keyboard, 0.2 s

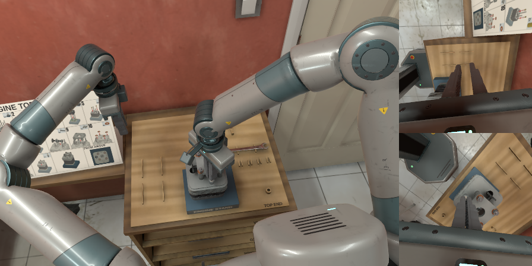R 2 789 421, 0 100 0, -64 0 77, 3. L -267 733 561, 1 100 0, -22 0 98, 22. Base. Camera 1017, -3 81 59, 100 4 0

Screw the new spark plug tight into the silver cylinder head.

R> e18 x3
